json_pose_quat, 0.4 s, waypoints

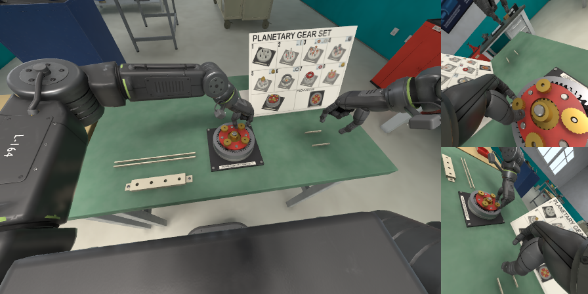R 352 -340 182, 1 0 -100, 82 58 1, 25, tips 12 13 105, 12 66 106, 5 36 62, -9 33 55, -18 33 50. L 462 -123 83, 0 1 -100, -5 100 1, 11, tips 13 -23 105, 12 -55 106, 6 -38 53, -8 -34 48, -18 -34 44. Base. Head -7 57. Camera 123 -9 481, 54 -6 -84, -12 -99 0
{"right": {"position": [0.352, -0.340, 0.182], "rotation": [0.003, 0.461, 0.888, 0.002], "gripper": 0.025, "thumb": [0.012, 0.013, 0.105], "index": [0.012, 0.066, 0.106], "middle": [0.005, 0.036, 0.062], "ring": [-0.009, 0.033, 0.055], "little": [-0.018, 0.033, 0.050]}, "left": {"position": [0.462, -0.123, 0.083], "rotation": [0.000, 0.026, -1.000, -0.007], "gripper": 0.011, "thumb": [0.013, -0.023, 0.105], "index": [0.012, -0.055, 0.106], "middle": [0.006, -0.038, 0.053], "ring": [-0.008, -0.034, 0.048], "little": [-0.018, -0.034, 0.044]}, "base": [0.000, 0.000, 0.000], "head": [-0.117, 0.993]}

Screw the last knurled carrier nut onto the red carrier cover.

{"right": {"position": [0.352, -0.341, 0.182], "thumb": [0.013, 0.013, 0.105], "middle": [0.005, 0.037, 0.062]}, "left": {"position": [0.459, -0.124, 0.083], "rotation": [0.003, -0.329, -0.944, -0.001], "gripper": 0.000, "thumb": [0.016, -0.039, 0.099], "index": [0.014, -0.041, 0.101], "ring": [-0.009, -0.035, 0.047], "little": [-0.018, -0.035, 0.043]}}
